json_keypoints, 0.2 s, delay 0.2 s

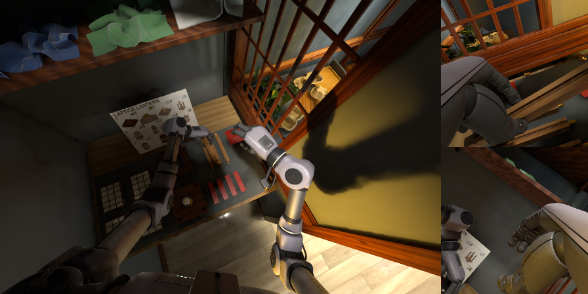R 454 -29 444, 44 48 -76, 49 58 65, 42, tips 15 18 124, 23 75 125, 5 75 125, -11 40 66, -27 38 60. L 523 121 171, -21 -31 -93, -56 82 -14, 15, tips 14 -31 124, 22 -60 126, 5 -61 125, -11 -40 59, -27 -38 54. Base. Camera 215 8 949, 36 5 -93, 13 -99 0
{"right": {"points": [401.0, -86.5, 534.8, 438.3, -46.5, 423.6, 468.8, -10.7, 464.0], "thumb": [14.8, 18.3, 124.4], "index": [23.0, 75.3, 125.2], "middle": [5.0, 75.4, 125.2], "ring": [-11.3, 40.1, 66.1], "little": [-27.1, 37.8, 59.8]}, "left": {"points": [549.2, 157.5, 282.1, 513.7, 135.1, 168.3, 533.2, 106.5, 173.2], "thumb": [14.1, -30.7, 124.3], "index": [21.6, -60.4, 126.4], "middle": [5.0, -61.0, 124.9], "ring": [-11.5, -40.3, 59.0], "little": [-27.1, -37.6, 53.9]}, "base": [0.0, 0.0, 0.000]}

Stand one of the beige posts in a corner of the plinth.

{"right": {"points": [401.0, -86.7, 534.9, 438.3, -46.7, 423.7, 468.8, -10.9, 464.1], "thumb": [14.5, 18.2, 124.6], "index": [23.2, 75.5, 125.3], "middle": [5.0, 75.5, 125.2], "ring": [-11.3, 40.2, 66.8], "little": [-27.1, 37.8, 60.0]}, "left": {"points": [585.1, 114.9, 371.1, 531.4, 61.8, 277.3, 542.8, 46.0, 281.9], "thumb": [19.0, -62.4, 110.6], "index": [19.6, -40.4, 118.4], "middle": [5.0, -47.9, 118.7], "ring": [-11.5, -41.8, 55.8], "little": [-27.3, -39.1, 51.1]}, "base": [-0.3, 0.0, 0.000]}
